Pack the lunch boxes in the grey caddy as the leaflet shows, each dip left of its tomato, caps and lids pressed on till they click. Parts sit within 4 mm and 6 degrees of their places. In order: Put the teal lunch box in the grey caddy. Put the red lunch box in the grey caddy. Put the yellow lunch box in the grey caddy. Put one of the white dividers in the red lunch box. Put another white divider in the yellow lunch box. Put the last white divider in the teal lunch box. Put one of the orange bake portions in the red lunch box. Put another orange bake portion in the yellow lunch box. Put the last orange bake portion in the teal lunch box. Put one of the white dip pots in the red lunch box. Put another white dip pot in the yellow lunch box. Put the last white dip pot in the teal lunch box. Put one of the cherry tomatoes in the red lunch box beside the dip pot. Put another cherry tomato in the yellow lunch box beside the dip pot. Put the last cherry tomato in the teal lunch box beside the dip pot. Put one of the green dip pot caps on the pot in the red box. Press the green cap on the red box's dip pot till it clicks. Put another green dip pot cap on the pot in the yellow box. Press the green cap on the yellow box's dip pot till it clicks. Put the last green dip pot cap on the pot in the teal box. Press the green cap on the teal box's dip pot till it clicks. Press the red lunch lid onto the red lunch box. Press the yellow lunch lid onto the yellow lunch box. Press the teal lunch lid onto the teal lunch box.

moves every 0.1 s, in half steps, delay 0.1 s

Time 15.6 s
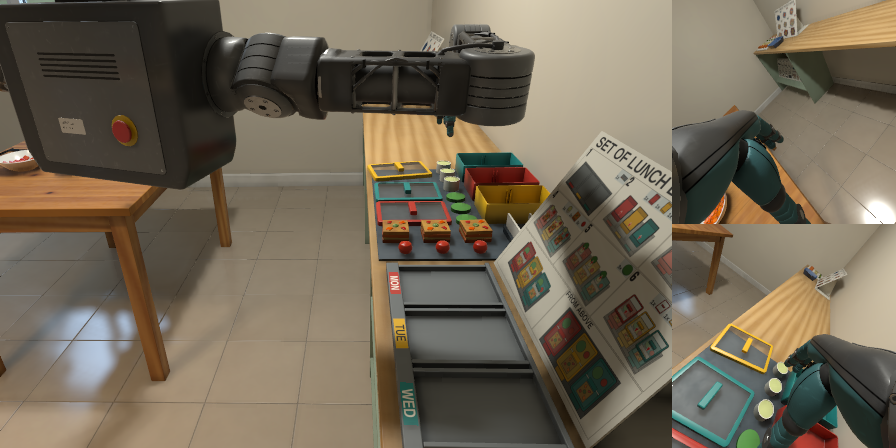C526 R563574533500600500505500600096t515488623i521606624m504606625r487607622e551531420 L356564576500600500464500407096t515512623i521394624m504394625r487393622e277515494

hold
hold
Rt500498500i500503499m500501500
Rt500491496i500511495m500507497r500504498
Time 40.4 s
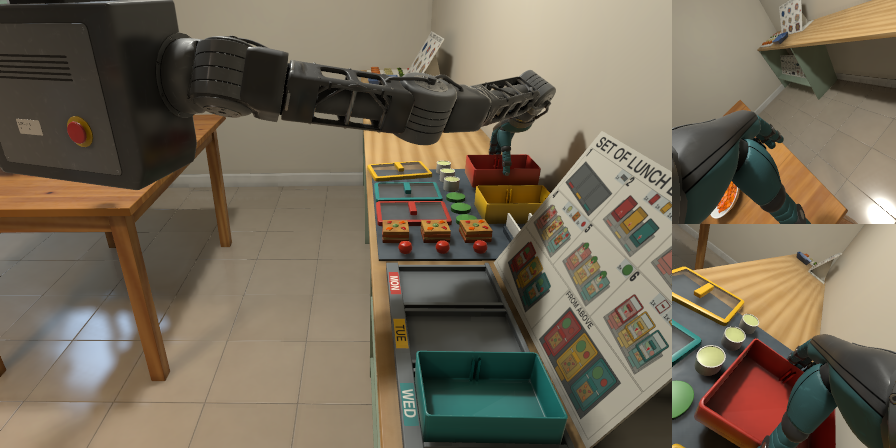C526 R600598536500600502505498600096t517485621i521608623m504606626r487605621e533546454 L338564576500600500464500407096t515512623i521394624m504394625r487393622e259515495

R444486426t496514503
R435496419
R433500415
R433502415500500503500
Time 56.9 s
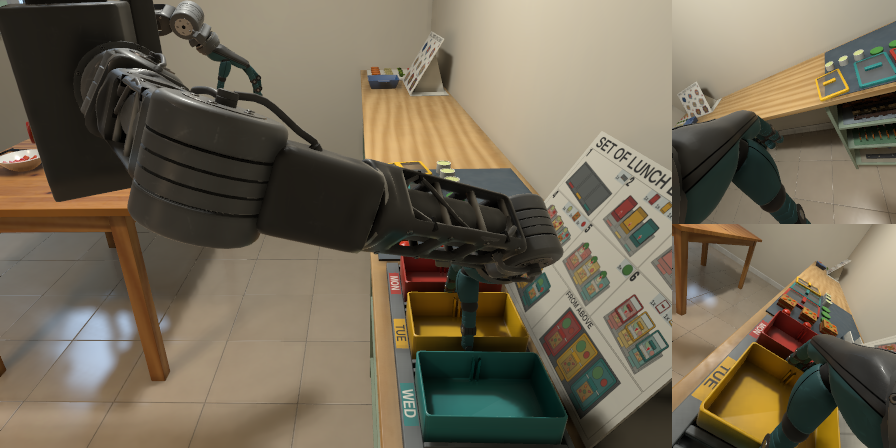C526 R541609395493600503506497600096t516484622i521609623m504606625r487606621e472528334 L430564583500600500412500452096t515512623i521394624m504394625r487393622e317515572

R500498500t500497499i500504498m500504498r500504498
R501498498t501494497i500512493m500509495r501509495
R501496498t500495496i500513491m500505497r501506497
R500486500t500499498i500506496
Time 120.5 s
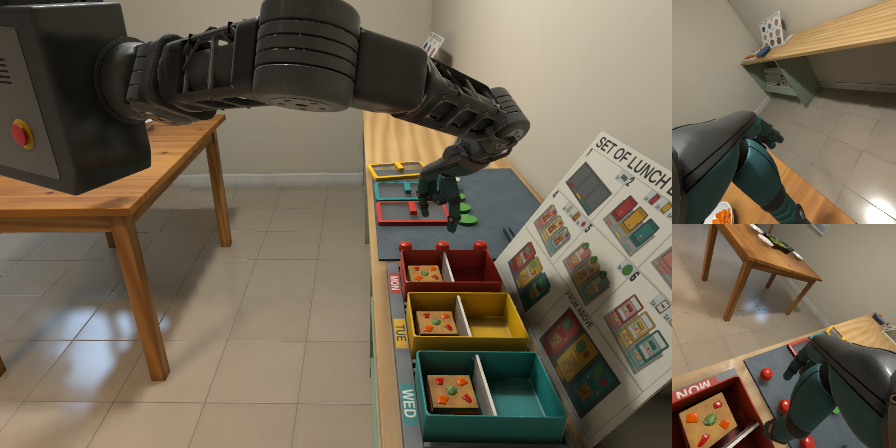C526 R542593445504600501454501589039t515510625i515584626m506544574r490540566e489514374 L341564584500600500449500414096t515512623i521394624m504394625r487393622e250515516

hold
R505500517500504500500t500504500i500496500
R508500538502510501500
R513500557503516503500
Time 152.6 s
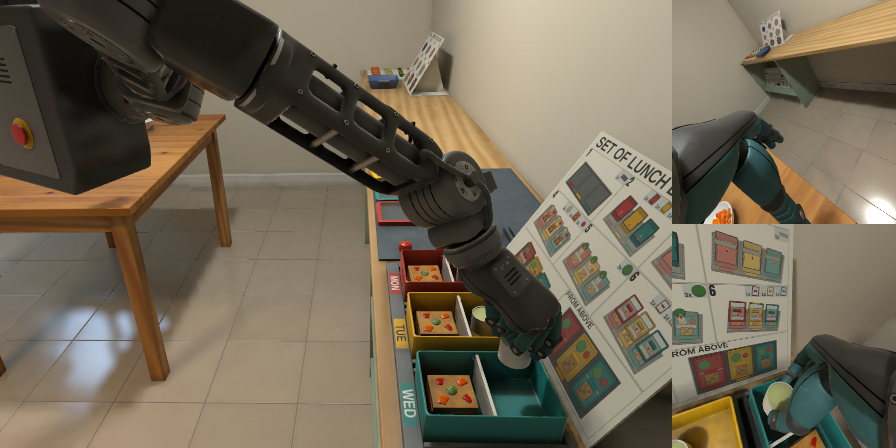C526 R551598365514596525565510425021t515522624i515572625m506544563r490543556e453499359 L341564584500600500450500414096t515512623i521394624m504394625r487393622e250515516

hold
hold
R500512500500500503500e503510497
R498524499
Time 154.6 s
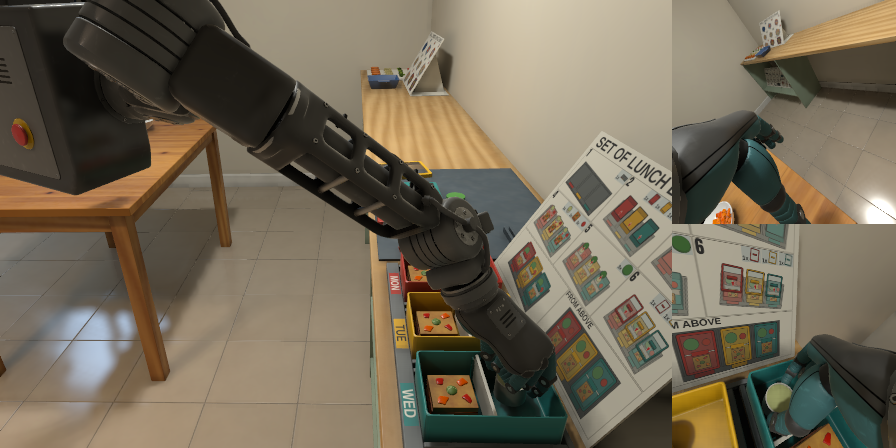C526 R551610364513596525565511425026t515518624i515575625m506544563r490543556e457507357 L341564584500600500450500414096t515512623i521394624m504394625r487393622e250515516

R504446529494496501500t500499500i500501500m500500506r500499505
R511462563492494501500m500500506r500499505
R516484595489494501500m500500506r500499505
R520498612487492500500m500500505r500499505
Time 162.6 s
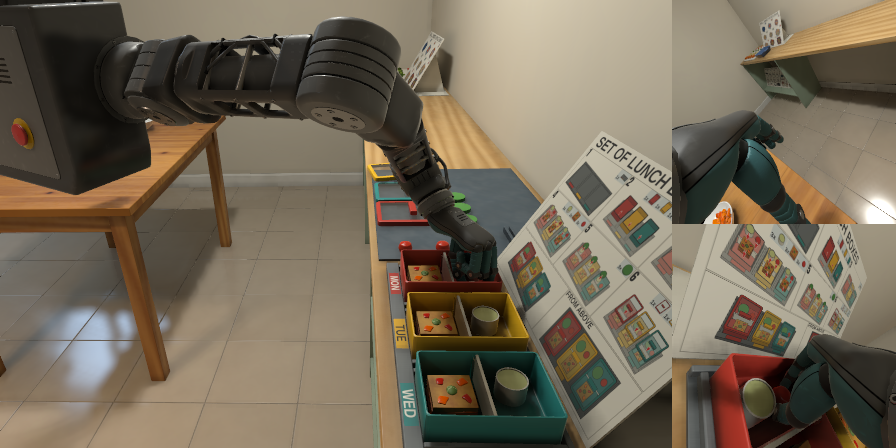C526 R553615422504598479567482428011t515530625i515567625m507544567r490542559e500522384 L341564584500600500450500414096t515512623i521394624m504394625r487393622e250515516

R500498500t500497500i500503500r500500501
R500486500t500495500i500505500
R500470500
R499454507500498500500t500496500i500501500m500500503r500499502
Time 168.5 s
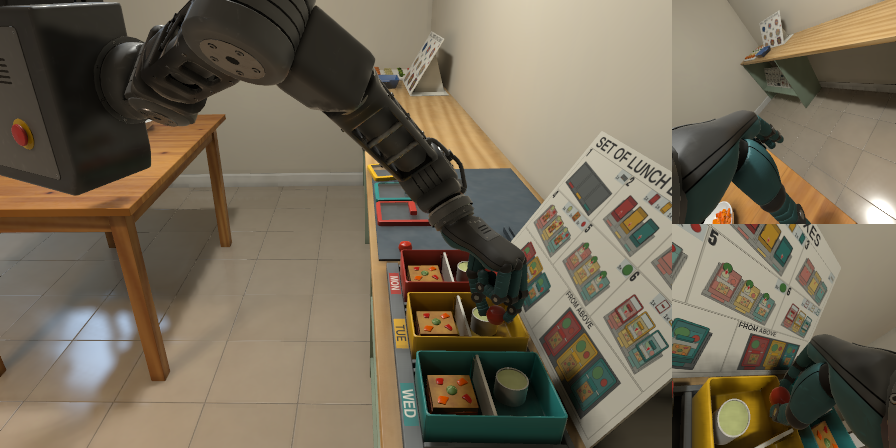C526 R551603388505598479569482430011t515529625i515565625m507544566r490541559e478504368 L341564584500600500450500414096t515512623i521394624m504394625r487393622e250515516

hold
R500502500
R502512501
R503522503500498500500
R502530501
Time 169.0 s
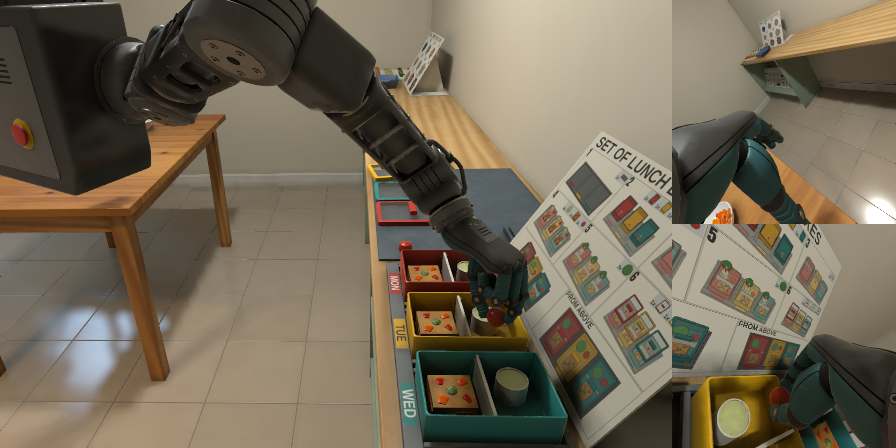C526 R552604387505598479569481430011t515529625i515565625m507544566r490541559e478505368 L341564584500600500450500414096t515512623i521394624m504394625r487393622e250515516

R500532500
R500534500
R500532500
R500526500
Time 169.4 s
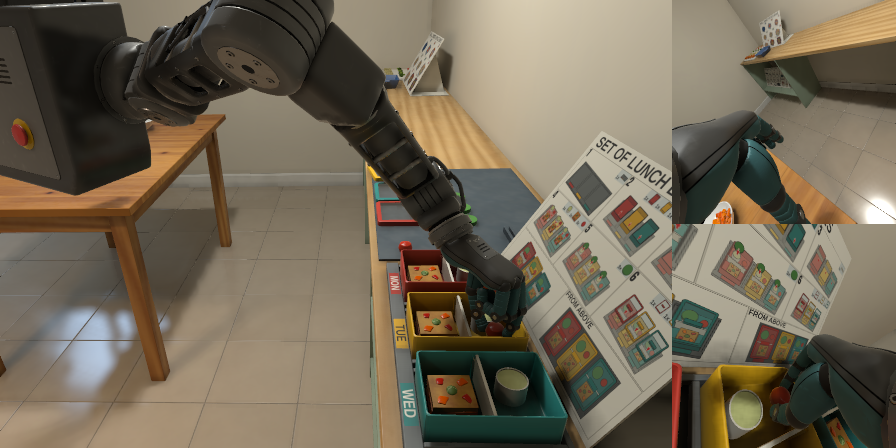C526 R552611387505598479570481431011t515529625i515565625m507544566r490541559e482507370 L341564584500600500450500414096t515512623i521394624m504394625r487393622e250515516

R500518500
hold
R500502500
hold
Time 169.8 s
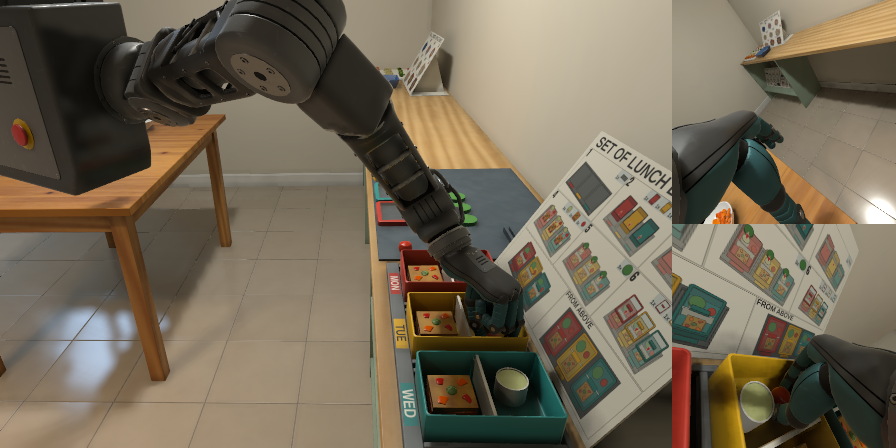C526 R552615387505598479569481431011t515529625i515565625m507544566r490541559e484509371 L341564584500600500450500414096t515512623i521394624m504394625r487393622e250515516

hold
Rt500503499i500497499
R503498500t500501500i500499500
Rt500498500i500502500
R500496500t500496500i500504500
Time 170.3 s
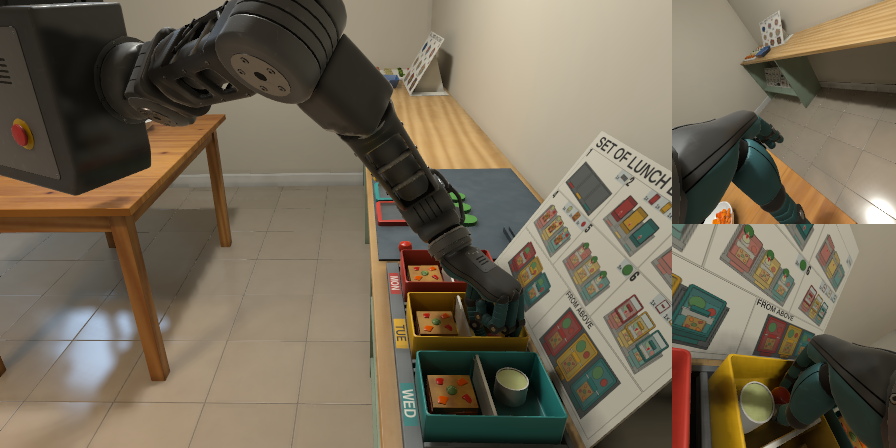C526 R552615387505598479570481431012t515528625i515566626m507544566r490541559e484509371 L341564584500600500450500414096t515512623i521394624m504394625r487393622e250515516

R500484500t500494500i500505500m500500502r500500502
R499470502t500496500m500501503r500499504
R497454510500498500500i500501500m500500506r500499505
R491446526500496500500m499500505r500499504
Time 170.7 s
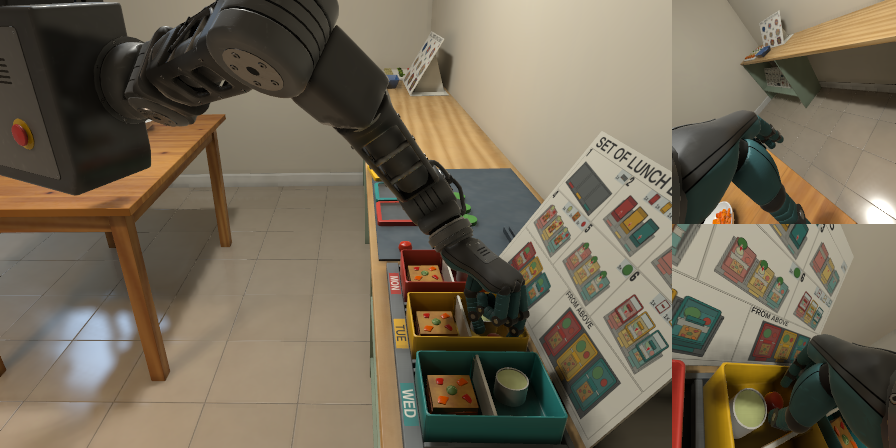C526 R552611387505598479569481431019t515523625i515571626m507544568r490541561e482507370 L341564584500600500450500414096t515512623i521394624m504394625r487393622e250515516

R483448553500492500500m499499504r500500503
R475458578500486500500m500500502
R471472593500484500500t500501500e509510502
R470484597500482500500m500500501
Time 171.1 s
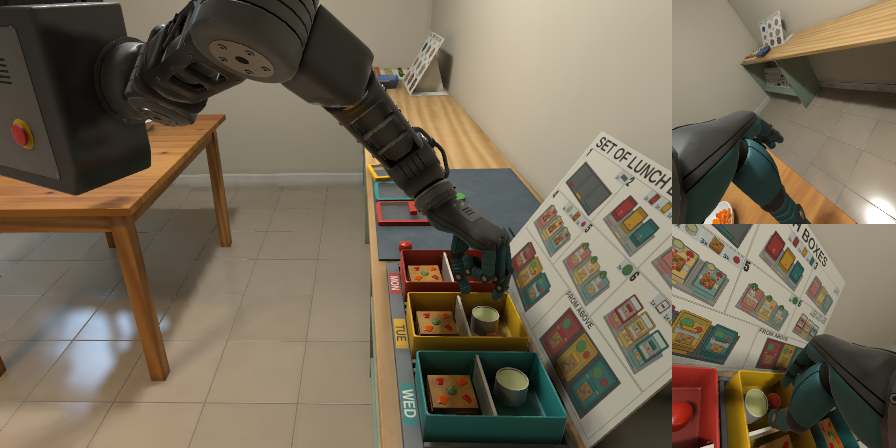C526 R548600401507598479575481436020t515522625i515571626m506543573r490540566e479504369 L341564584500600500450500414096t515512623i521394624m504394625r487393622e250515516

R471492600500480500500
R469498601500480500500
R469500601500480500500
R468500600500480500500
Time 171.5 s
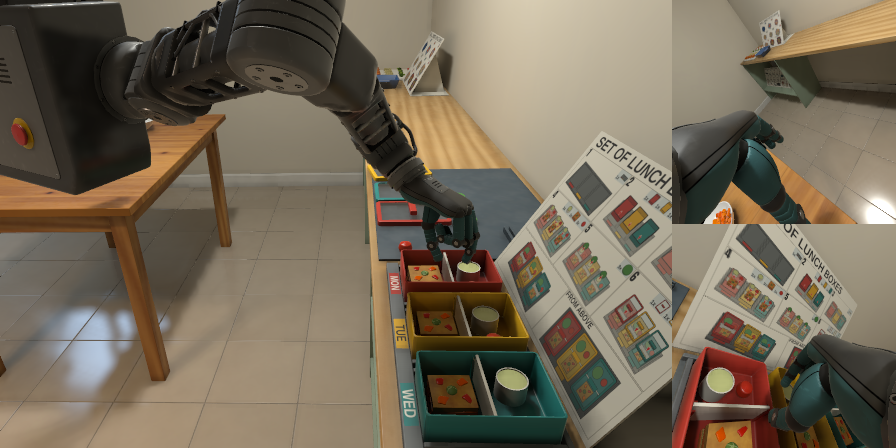C526 R542598422510597480583481448019t515523625i515571626m506543574r490540566e485508372 L341564584500600500450500414096t515512623i521394624m504394625r487393622e250515516

R469502598500480500500
R469506598500480500500
R470512597500482500500
R471520593502484501500
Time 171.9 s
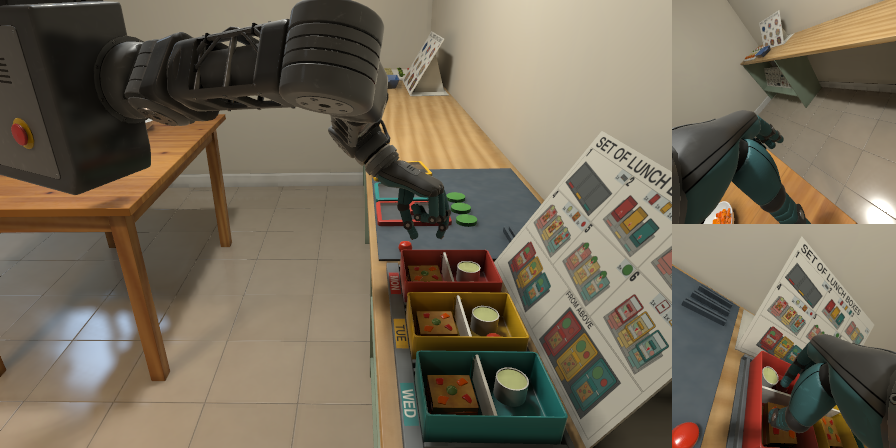C526 R535599444513597481590480461019t515523625i515571626m506543574r490540566e495516380 L341564584500600500450500414096t515512623i521394624m504394625r487393622e250515516

R475528578502486501500
R481534559500488500500
R487534538500492500500
R492530522500494500500
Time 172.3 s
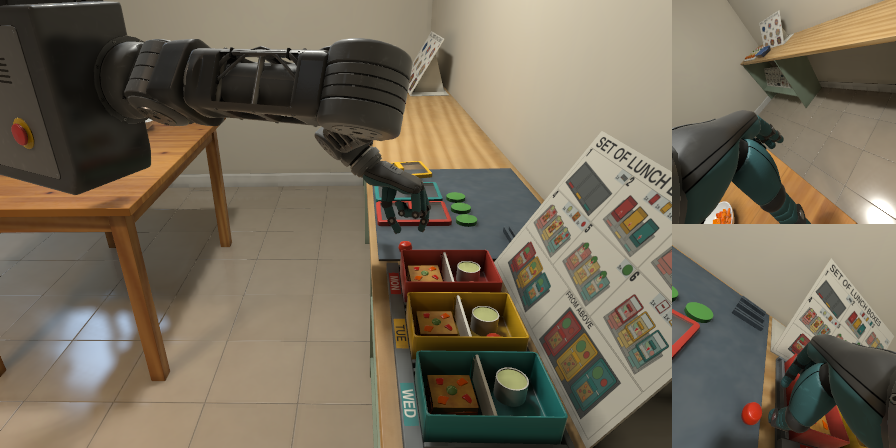C526 R531605459514597483593481470018t515523625i515571626m506543574r490540566e505527391 L341564584500600500450500414096t515512623i521394624m504394625r487393622e250515516

R497518510
hold
hold
hold
R500510500t500497500i500503500
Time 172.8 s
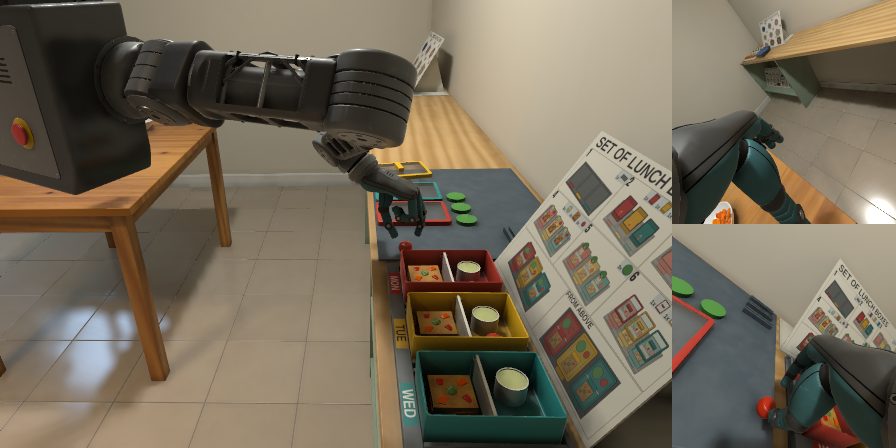C526 R530608461515597483594481472018t515523625i515571626m506543574r490540566e506530394 L341564584500600500450500414096t515512623i521394624m504394625r487393622e250515516

R500520500
R500526500i500502500
R500526500
R500524500
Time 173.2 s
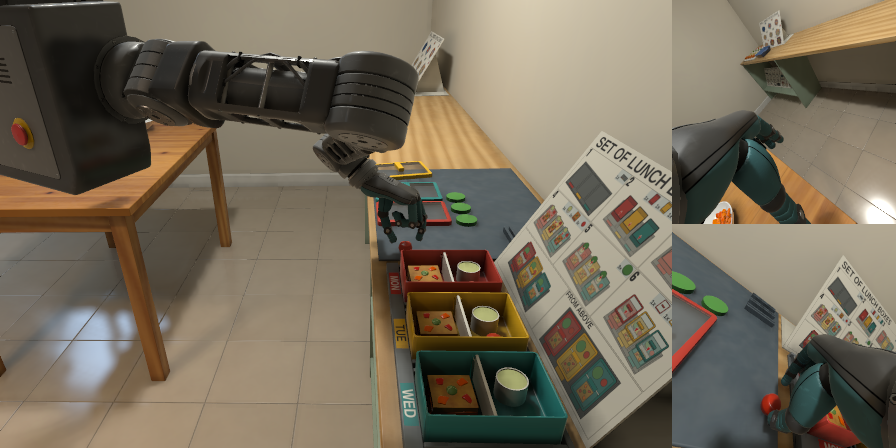C526 R530612462515597483594481472022t515521625i515573626m506543574r490540566e507531395 L341564584500600500450500414096t515512623i521394624m504394625r487393622e250515516

R500520500
hold
hold
R500500500
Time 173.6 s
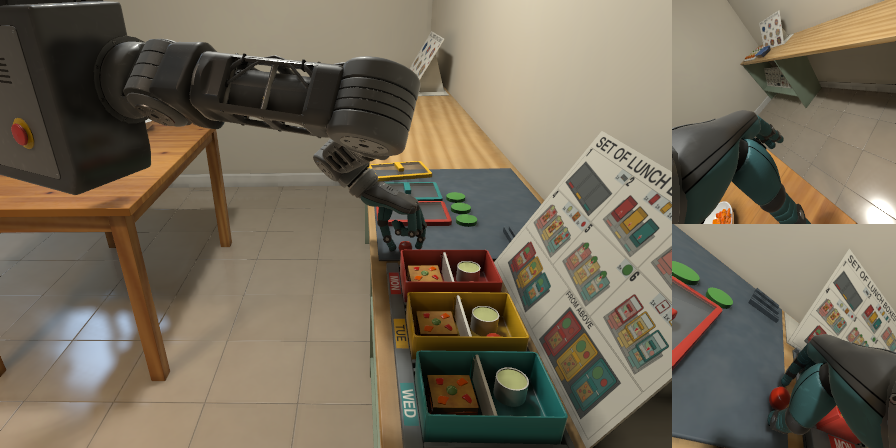C526 R530616462515597483594481472023t515521625i515573626m506543574r490540566e508533396 L341564584500600500450500414096t515512623i521394624m504394625r487393622e250515516

hold
Rt501506500i500494500
hold
Rt500506500i500494500
Rt500505500i500494500
Rt500505500i500494500
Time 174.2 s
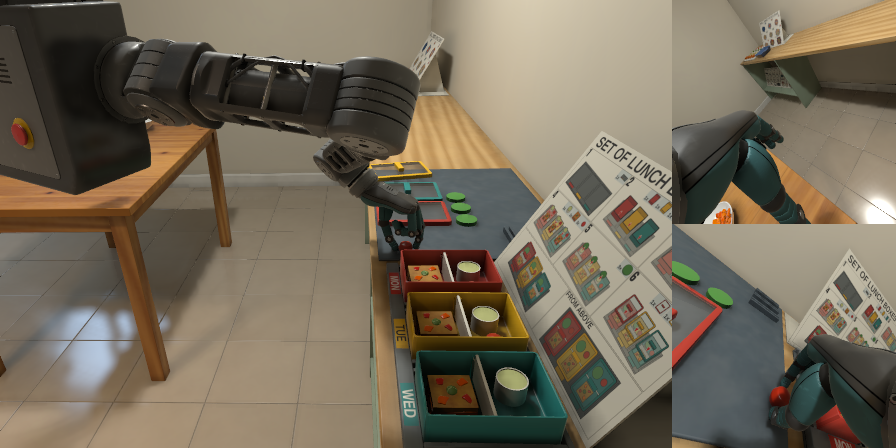C526 R530616462515597483594481472014t515526625i515568626m506543574r490540566e508533396 L341564584500600500450500414096t515512623i521394624m504394625r487393622e250515516

Rt500502499i500497499
Rt500506498i501493498m500500498r500500499
Rm500500497r500500497
R500498500t500507498m500500497
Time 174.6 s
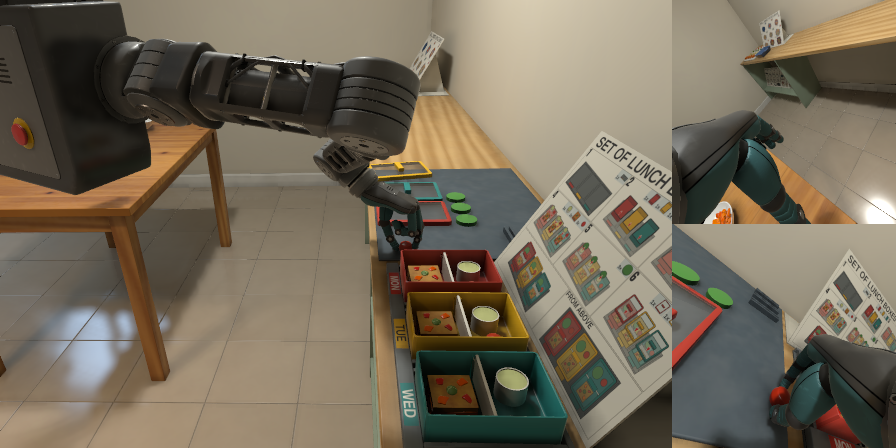C526 R530616462515597483594481472012t515527624i515565626m506543574r490540565e508533396 L341564584500600500450500414096t515512623i521394624m504394625r487393622e250515516

R500482500m500500497r500500497
R501462498i500493498m500500497r500500497
R502442494500502500500m500500497
R507430482499506502500
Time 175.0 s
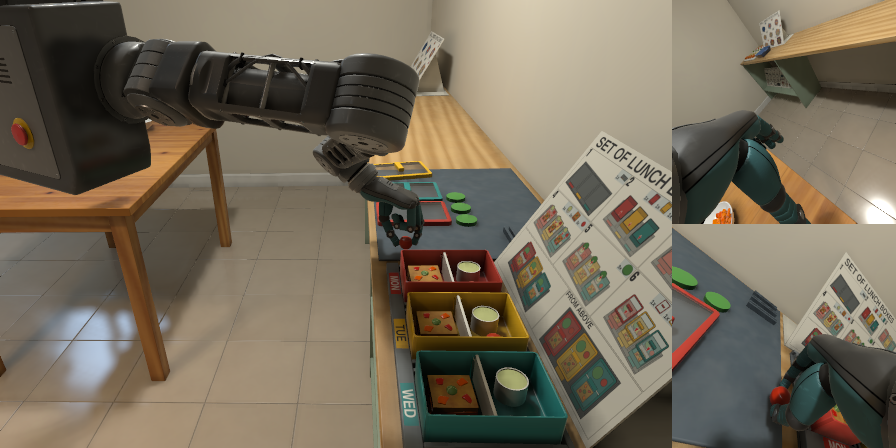C526 R530612461515597483594481472011t515529624i515565626m506544570r490541561e507531395 L341564584500600500450500414096t515512623i521394624m504394625r487393622e250515516

R513442449499508502500t501506499m500501498r500501498
R519464413500512500500e450442428
R519486391500514500500
R520496390500514500500
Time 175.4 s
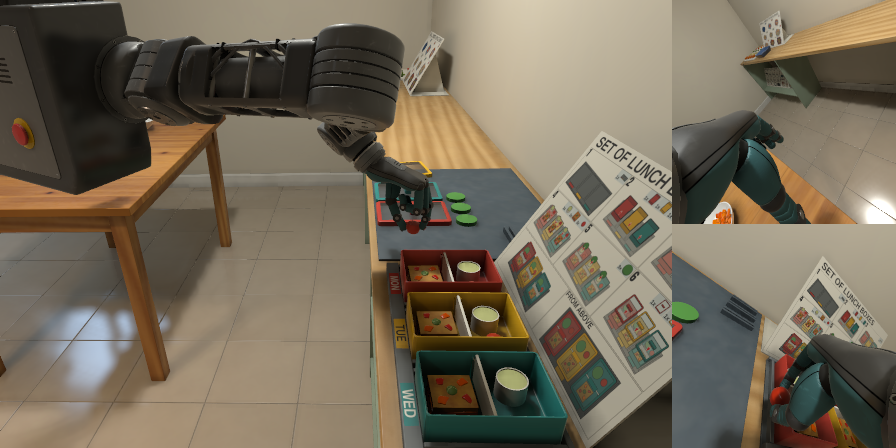C526 R533600451513597482592481466011t515528624i515565625m506544567r490541559e500521385 L341564584500600500450500414096t515512623i521394624m504394625r487393622e250515516

R521500391500514500500
R523500390500514500500
R523500390500514500500
R523500390500516500500
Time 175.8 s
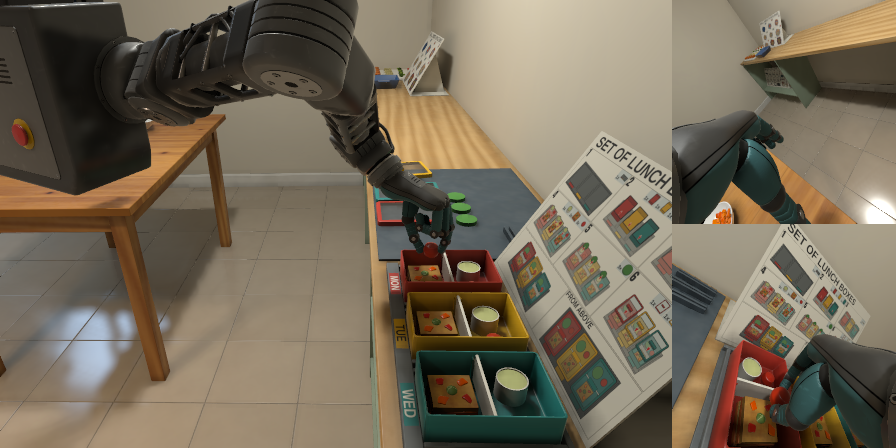C526 R537600427511598481588481457011t515528624i515565625m506545567r490541559e486509373 L341564584500600500450500414096t515512623i521394624m504394625r487393622e250515516

R521500391500516500500
R521500391499516502500
R521500388499516502500e455478482
R523500390500514500500
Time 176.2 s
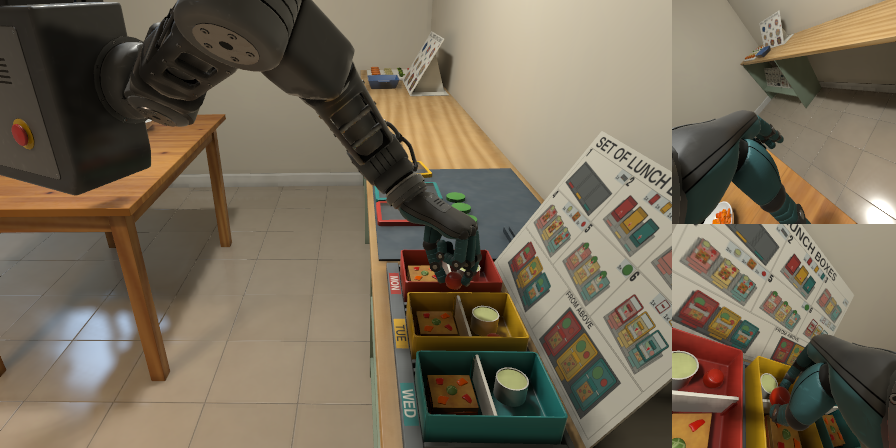C526 R541600403509598480583482447011t515528624i515565625m506545567r490541559e475500368 L341564584500600500450500414096t515512623i521394624m504394625r487393622e250515516

R521500391498514499500
R521500391498514499500
R521502391500514500500
R520502393500514500500
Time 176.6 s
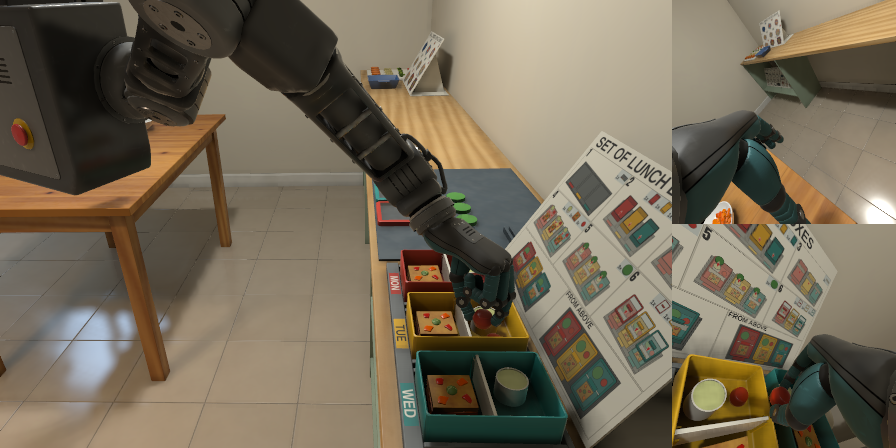C526 R546600379507598479576481438011t515528624i515565625m506545567r490541559e468497365 L341564584500600500450500414096t515512623i521394624m504394625r487393622e250515516

R518504404500510500500
R516508420498508499500
R511512442498506499500t499506499i501494499
R508514465500504500500
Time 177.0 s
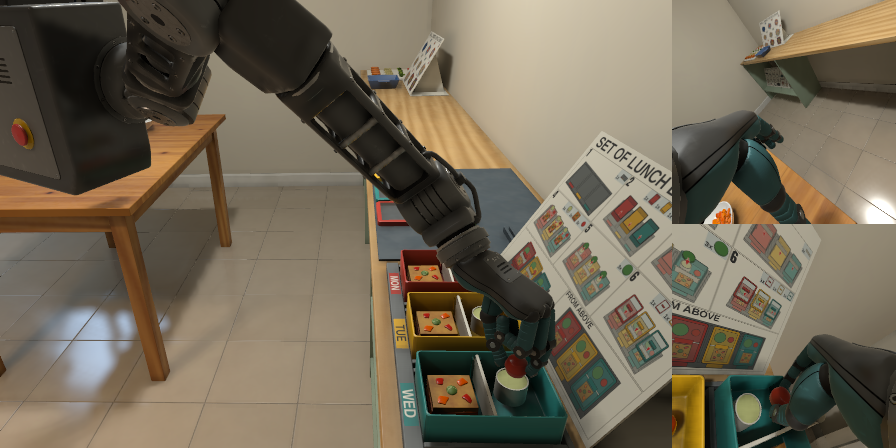C526 R549601358505598479571481432011t515528624i515565625m506545567r490541559e466497365 L341564584500600500450500414096t515512623i521394624m504394625r487393622e250515516

R504510483
hold
hold
hold
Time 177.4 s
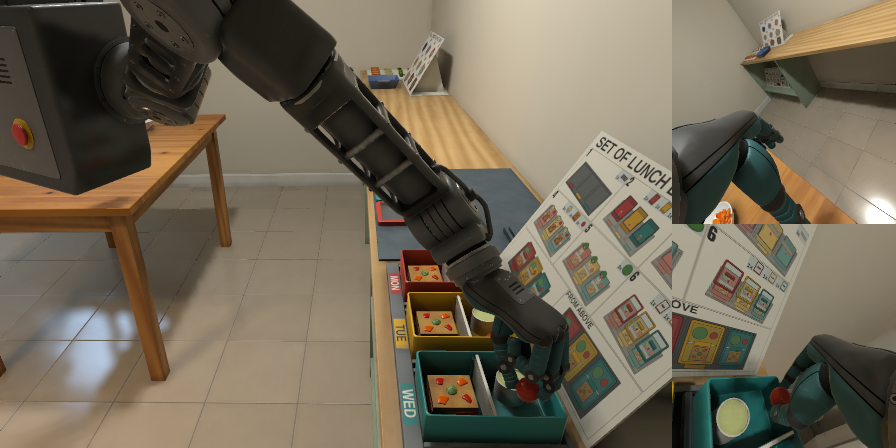C526 R550603353505598479570482431011t514528624i515565626m506545567r490541559e467498364 L341564584500600500450500414096t515512623i521394624m504394625r487393622e250515516

hold
R499512502500502497500
R499524502
R500538503
R500546500
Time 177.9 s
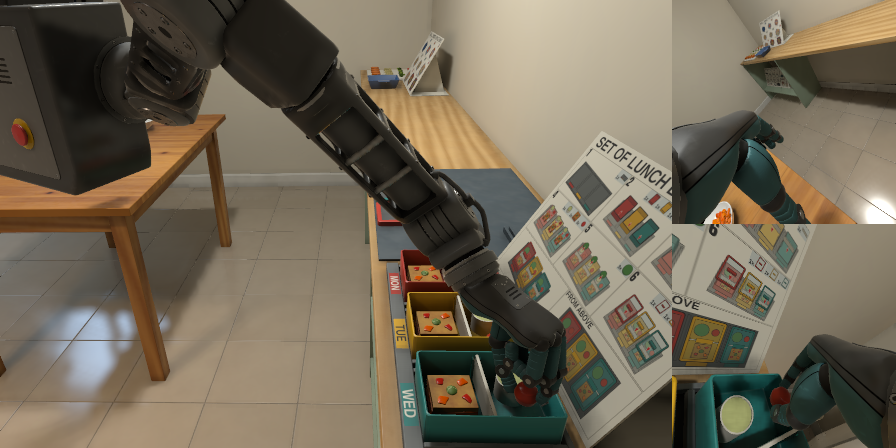C526 R550606353506598479569481430011t514528624i515565626m506545567r490541559e467500364 L341564584500600500450500414096t515512623i521394624m504394625r487393622e250515516

R500542500
R500532500t502506499
R500518500
hold
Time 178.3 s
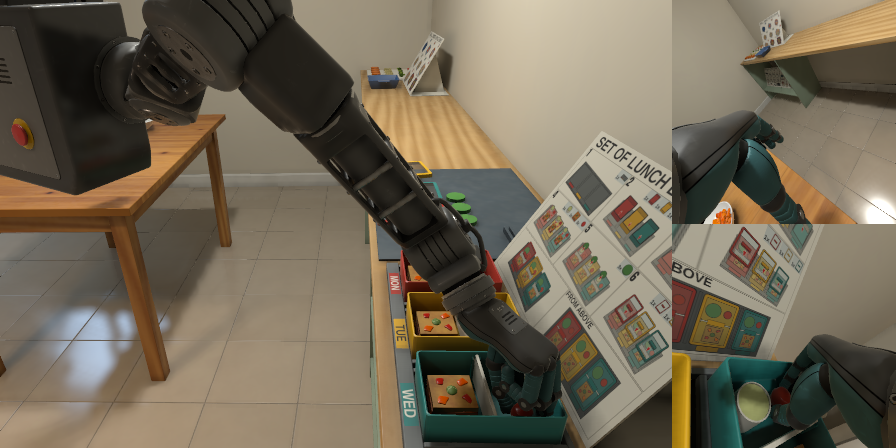C526 R550614353506597478569481430011t514529624i515565626m506545567r490541559e472505364 L341564584500600500450500414096t515512623i521394624m504394625r487393622e250515516

hold
Rt500504499i501495499
Rt500501500i500498500
Rt500499500i500501500
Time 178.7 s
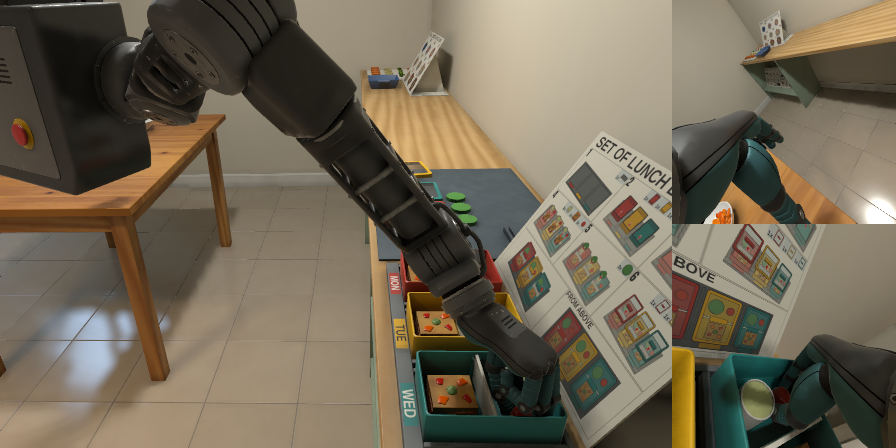C526 R550615353506597478569481430011t516528624i515565626m506545567r490541559e472505364 L341564584500600500450500414096t515512623i521394624m504394625r487393622e250515516

R502496501t500497500i500503500
R502484501t500495500i500505500
R500470500t500495500i500505500m500499503r500499503
R500454500t500498500i500503500m500499505r500499505
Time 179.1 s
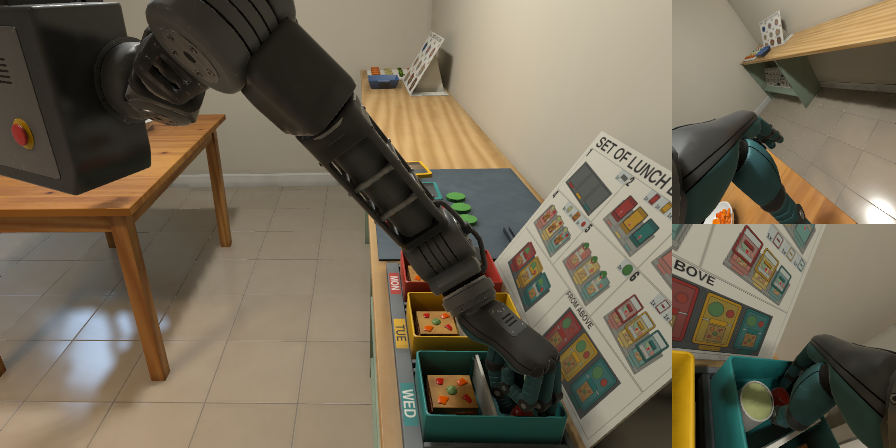C526 R551613354506597478569481430016t515525625i515568626m506545567r490541559e472504364 L341564584500600500450500414096t515512623i521394624m504394625r487393622e250515516

R500444500m500499505r500499505
R500446500i500499500m500500502r500500504e471476497
R500460500m500500502
R500478500m500500502
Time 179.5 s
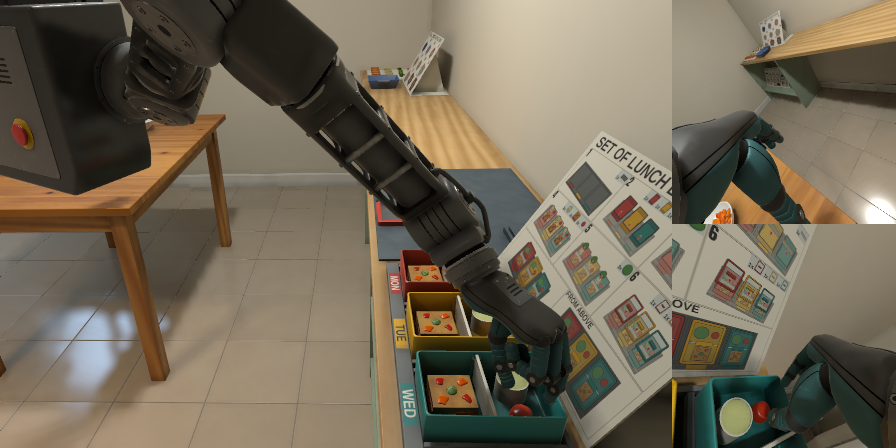C526 R550603354506597478569481430019t515523625i515571626m506543572r490540564e466498364 L341564584500600500450500414096t515512623i521394624m504394625r487393622e250515516

Rm500500502r500500501
hold
hold
hold
R502500517500498500500t500495500i500504500
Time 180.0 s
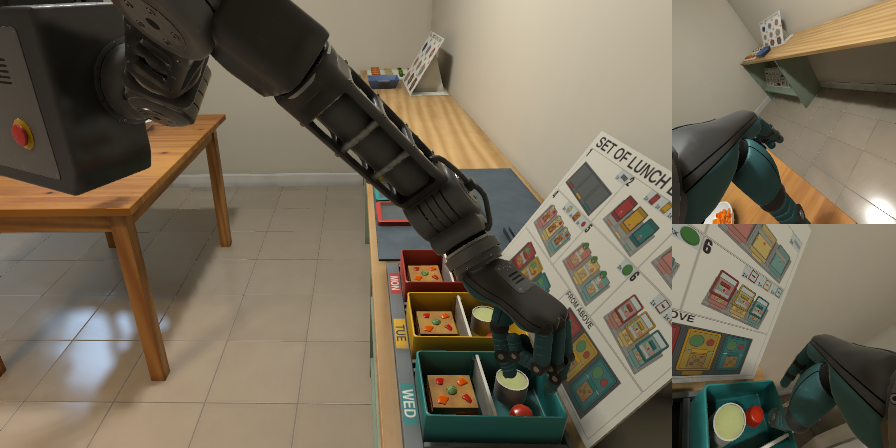C526 R550600354506597478569481430019t515523625i515571626m506543574r490540566e465497364 L341564584500600500450500414096t515512623i521394624m504394625r487393622e250515516

R504500537502492501500t500489500i500511500
R507500558503486503500
R509500574503482503500i500506499
R511500591503478503500
